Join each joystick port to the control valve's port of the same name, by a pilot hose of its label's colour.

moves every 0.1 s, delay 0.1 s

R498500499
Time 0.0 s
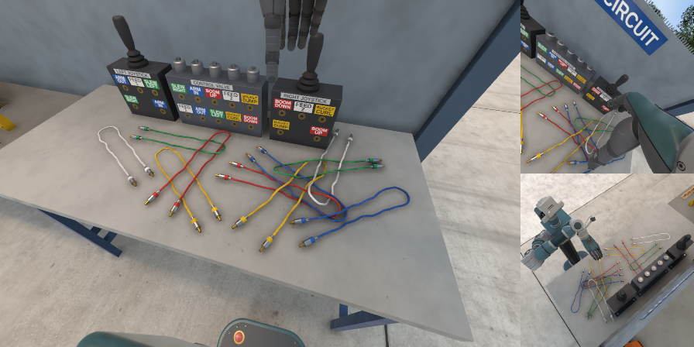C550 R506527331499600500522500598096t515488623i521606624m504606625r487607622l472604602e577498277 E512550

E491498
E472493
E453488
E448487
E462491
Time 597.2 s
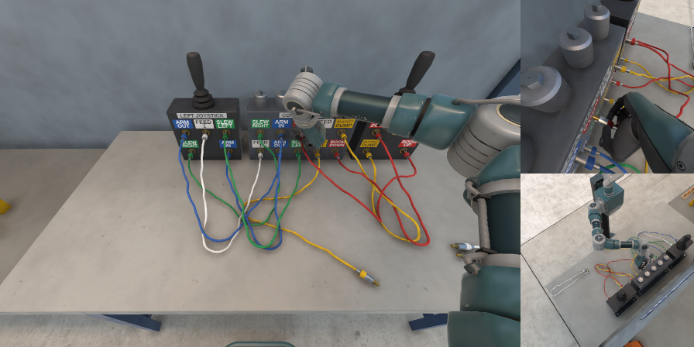C547 R531600380466585541593537500001t518536606i518559608m506545563r490542556l478542551e582542304 E500547

R500495502500499500500
R499495504
R497495507
R496496511
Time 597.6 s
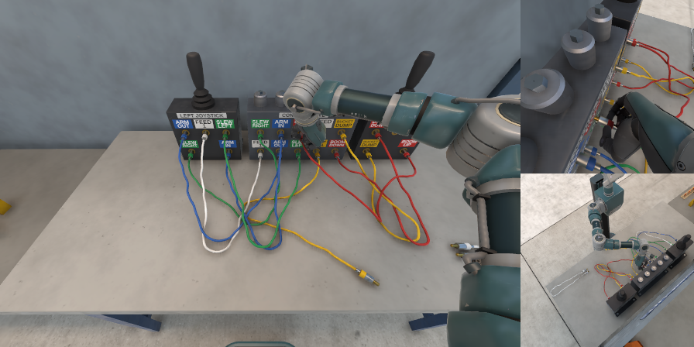C547 R531599382466585540593537501001t517536606i518560608m506545563r490542556l478542551e582542305 E500547

R495496512t505524482i507472477r500501499
R494495514
R493495515t506524482i507471479
R493496513
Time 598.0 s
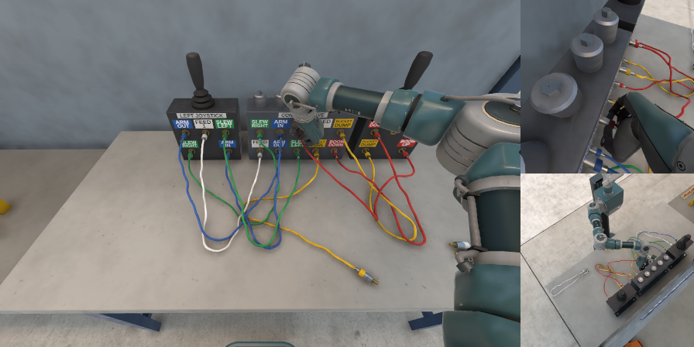C547 R530599385466585540593537500000t515538604i518562608m506545563r490543556l478542551e579542307 E500547

R494496513
R495496512t508523483i507469478
R496497510
R497497505
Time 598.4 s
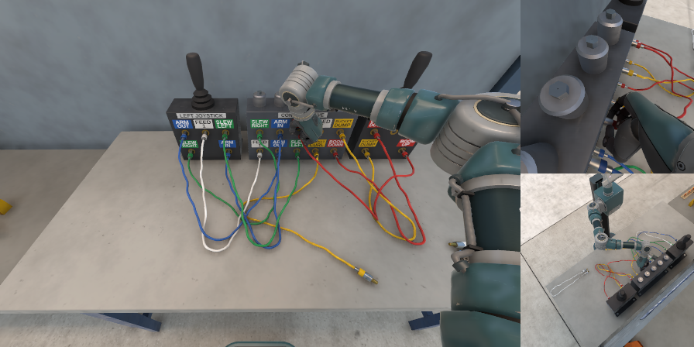C547 R530599387466585540593537500000t513539604i518563608m506545563r490543556l478542551e577542308 E500547

R497498501
hold
hold
hold
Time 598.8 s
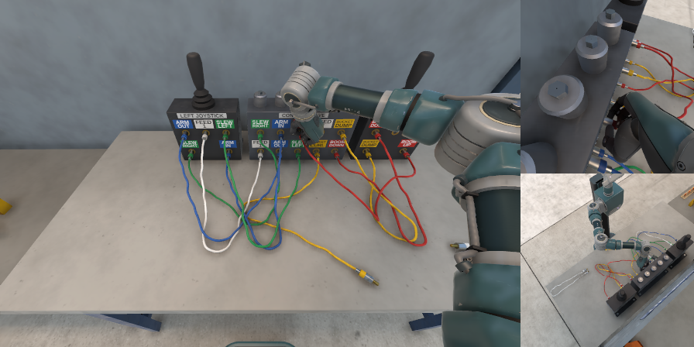C547 R530599386466585540593537500000t513539604i518563608m506545563r490543556l478542551e578542307 E500547

R497498499t508521486i507471481m500500501r500500501l500500501
R498498496t506510495i504482490m500499505r499500503l500500503
R498498496t504496501i501498498m500501507r500498508l501498507
R497497496t503490503i500504499m500499509r500498505l500498504
R497493495t502489504i499505500m500500507r500499503l500499503
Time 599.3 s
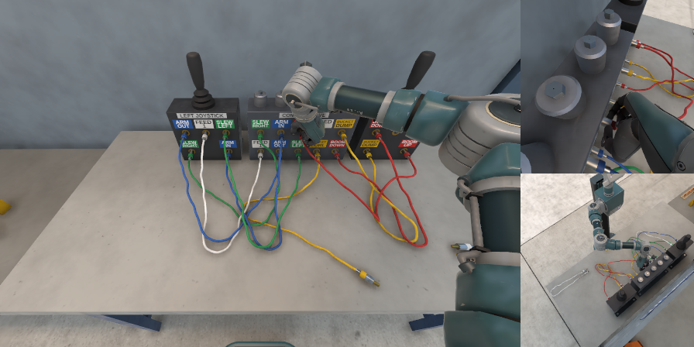C547 R531599385466585540593537501001t515537605i518562608m506544567r490542559l478541554e580542305 E500547

R498487493t501490503i499504500m500500502r500500502l500500502
R500479489t500497500i499502500m500500502
R501473482500501500500i500500499r500500502
R503471469500506499500i500499500r500500502l500500501
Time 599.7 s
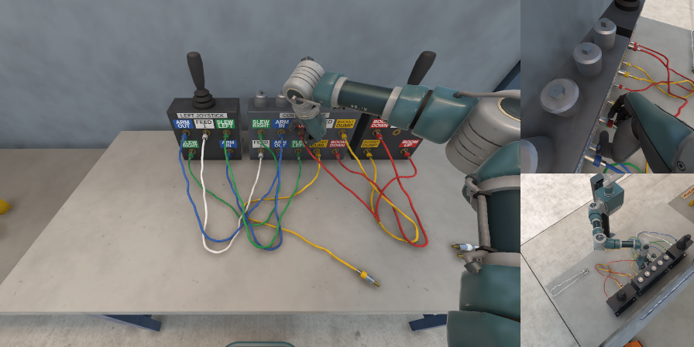C547 R531594382465585541593537501015t518526608i517568608m506544573r490541563l478540558e582540304 E500547

R505472458500512498500t500501499
R505479452500522496500e505483492
R505489451500530495500i500499500r500499501l501499501e494475496
R504498454499535494500e485469499
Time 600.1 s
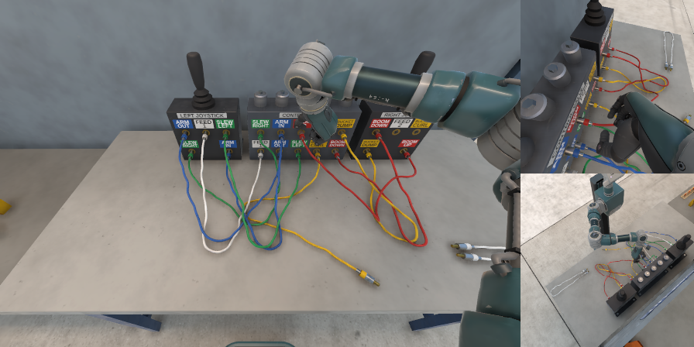C547 R533583367475585546592535485013t518527607i517567608m506544574r490541565l478540559e586533300 E500547

R504503456498537494500e479467500
R505507459496538494500e477469500
R506509460496538494500e477473500
R506511462496538494500e483486502
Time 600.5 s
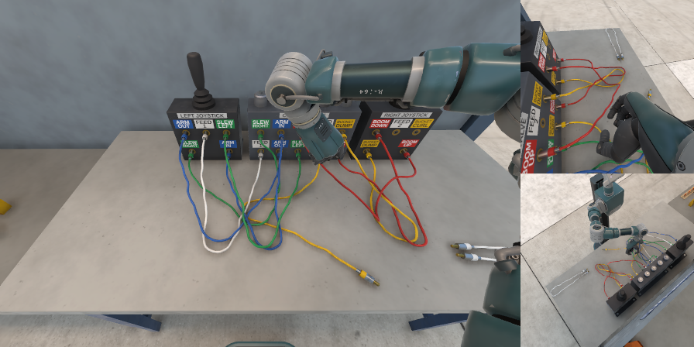C547 R537584349507587549575528440012t518528606i517566608m506544574r490540566l479539559e579520299 E500547

R506513464495538495500e492500504
R507515465494538497500e500509504
R507517465494538497500
R507517465494538498500
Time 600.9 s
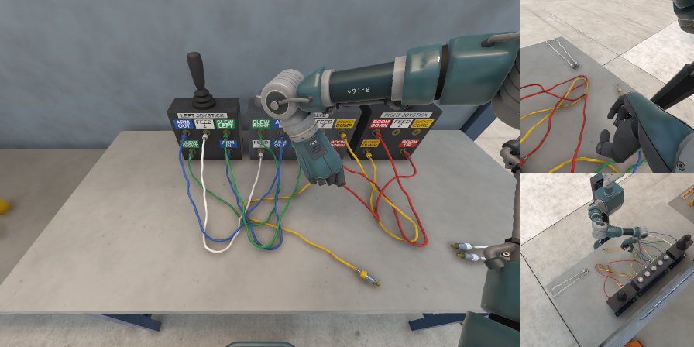C547 R541589334535588532535519408012t518528606i517566608m506544574r490540566l479539559e575517300 E500547

R508518466494537498500
R509520466494537499500
R510522465494536500500
R511525463494535501500
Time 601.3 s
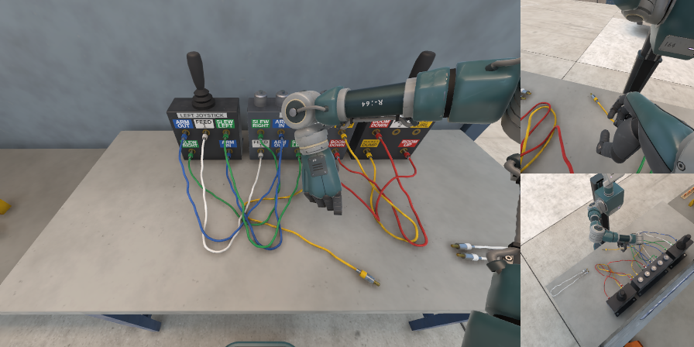C547 R545597318547588501482511402012t518528606i517566608m506544574r490540566l479539559e583523299 E500547

R512527462495533502500e544530476
R513528462496526501500e544537473
R513527465497517501500e538536472
R510522474499508501500e523524480
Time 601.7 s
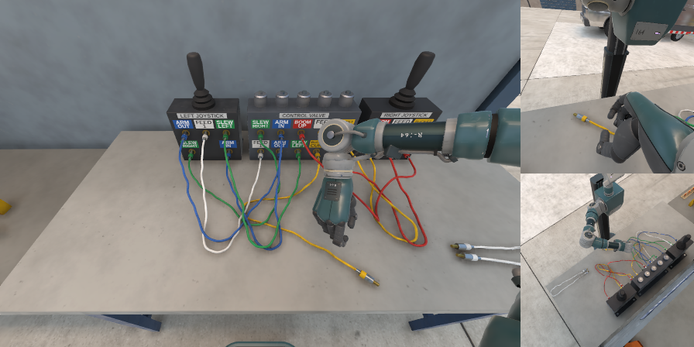C547 R550609302539588474440503420012t518528606i517566608m506544574r490540566l479539559e599535289 E500547

R506516485e513514488
R502508493
R500503497500500500500
hold
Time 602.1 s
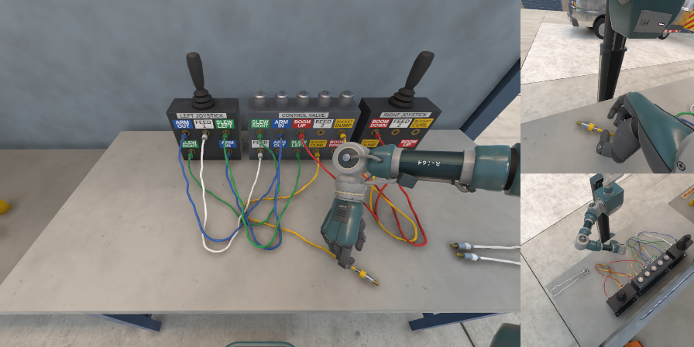C547 R553616295537588470435502424012t518528606i517566608m506544574r490540566l479539559e606542284 E500547

hold
R504503494
R510508489500499500500
R514516485500498500500e511514487
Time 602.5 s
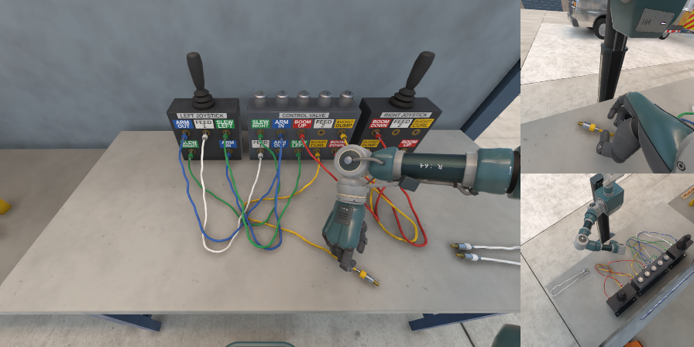C547 R554617293537588470435502424012t518528606i517566608m506544574r490540566l479539559e607542283 E500547

R515522486500497500500e511519488
R512523489500497500500
R507520493501498500500
R502515496
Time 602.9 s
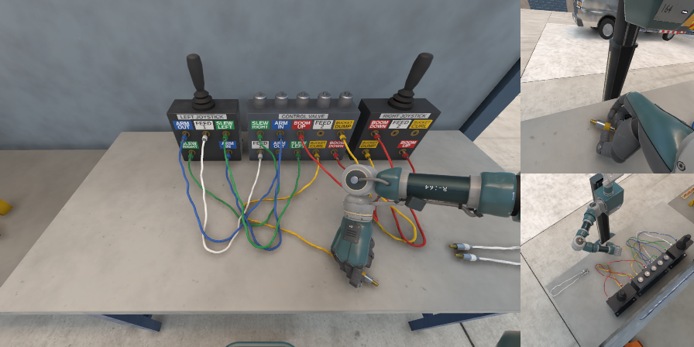C547 R560627288537588472437501422012t518528606i517566608m506544574r490540566l479539559e610549279 E500547

R500509498
R499505499
hold
hold
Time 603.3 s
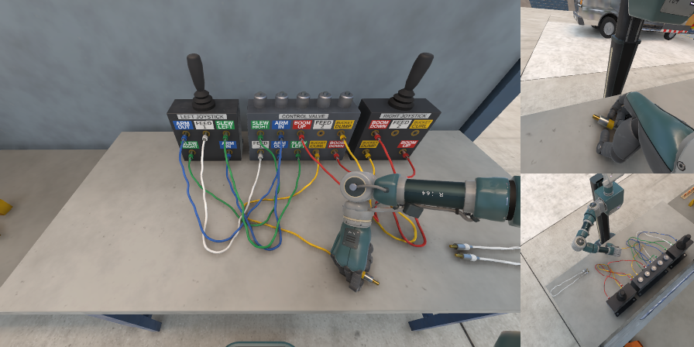C547 R561630288538588472438502422012t518528606i517566608m507544573r490540566l479539559e610551279 E500547

hold
R499499499t500504500i501495500
R499497499
Rt500504500i501495500
Rt500503500i500495500
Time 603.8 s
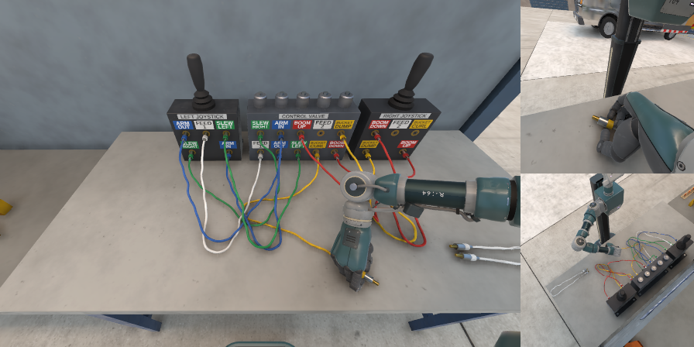C547 R561630288537589473438502422009t518529606i518564608m507544573r490540566l479539559e611551279 E500547

Ri500495500
Rt500499500i500499500
Rt501509495i502490494m500500499r500500499l500500499
Rt502520487i504481486m500500497r500500497l500500497
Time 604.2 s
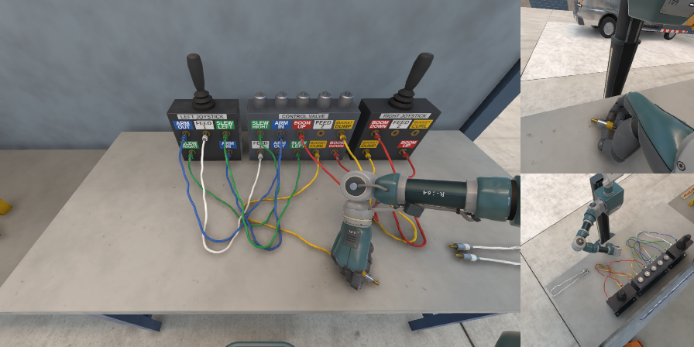C547 R561630288538588472438502422005t518532607i518559608m506544574r490540566l479539559e611550279 E500547

Rt504528481i506476480l501500497
Rm500500497r500500497
R499497499i506474481m500500497r500500497l501501497
R499494499t503523485i505477484m500500497
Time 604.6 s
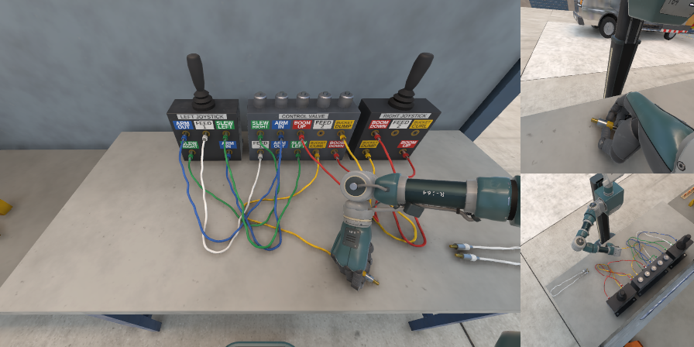C547 R561630288538588472438502422003t518533606i518559608m507544571r490540563l479539557e610551279 E500547

R500489500t502519488i504480487m500500497r500500497
R502483500t501514492i504484490m500500497r500500497l500500498
R506478504500499499500t501513493i503486491m500500497l500500498
R511476508500497499500m500500497r500501497l500500498
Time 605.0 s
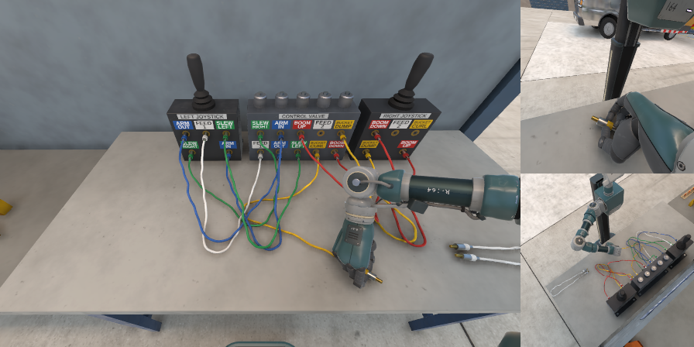C547 R561625288538588472438502422002t518534606i518558608m507544567r490540560l479540554e611549277 E500547

R518475515501494499500
R525476520503489498500m500501497l500501499
R530477524504485497500t501516490i504483489r499501499
R532478527504483497500t501519488i504481486e497488501
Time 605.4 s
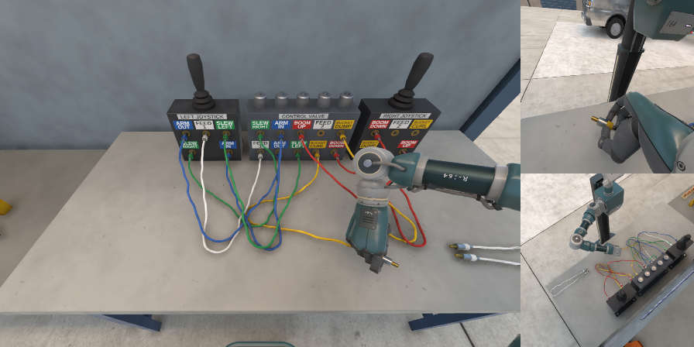C547 R569615294541588478445504416002t518534606i518558608m507544564r490541557l479540552e613546275 E500547

R532479529504482498500t502522486i505478484r499502499l500501499
R532479531504482498500t503524484i506476482
R531478532504481498500t503526481i506474479
R529477533504481498500t503527480i506473477
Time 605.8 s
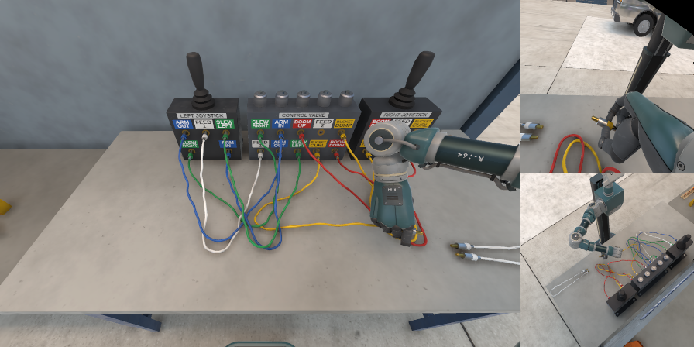C547 R583606307547588494468511406002t518534606i518558608m507545563r490543556l478542551e612540274 E500547

R527477533504480498500e496487502
R527477533505478499500i507473477e497485499
R527479533505477500500e499489497
R527481532505475500500e501493495
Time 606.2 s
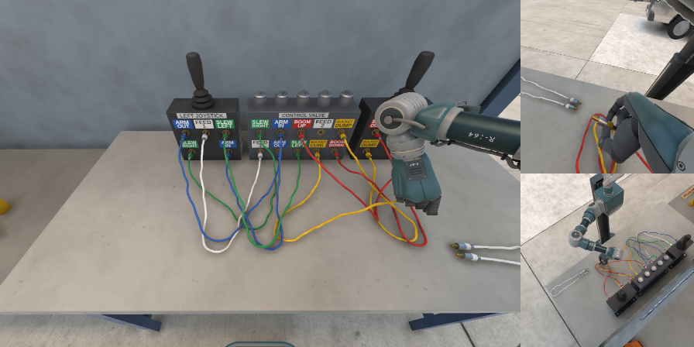C547 R595596322547587513496517401002t518535606i519559608m507545563r490543556l478542551e611535274 E500547

R528485532505473500500e503496493
R528490532505472501500e506499489
R527495529505470501500e509504485
R525499525505467502500e512508480
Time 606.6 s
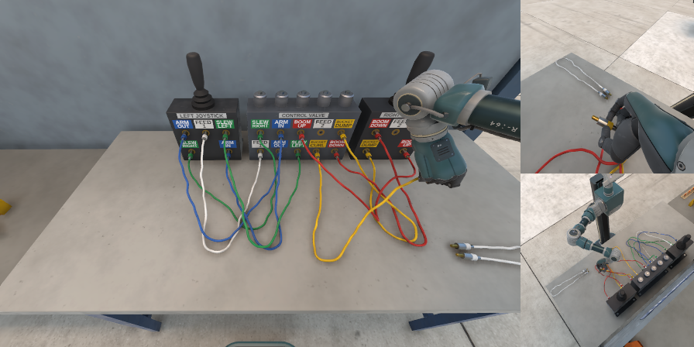C547 R607590337537586535532523408002t518535606i518559608m507545563r490543556l478542551e612533271 E500547

R522501521504466502500e514510475
R520502518504465503500e514512473
R517503517504464503500e514517472
R517502517504464504500e513521473
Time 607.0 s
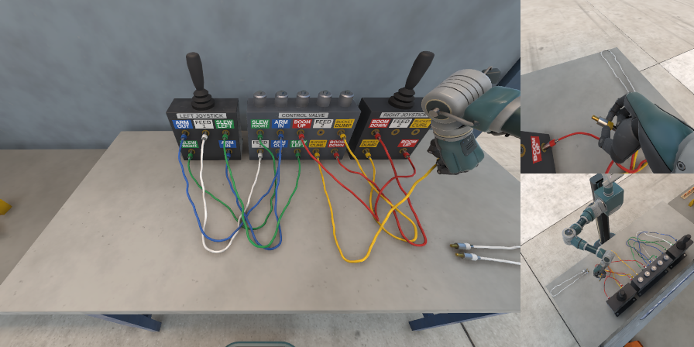C547 R617590347513585551570529434002t518535606i518559608m507545563r490543556l478542551e617537262 E500547

R516503517503464504500
R516504519502465504500
R515506525502469504500
R514509533502476503500
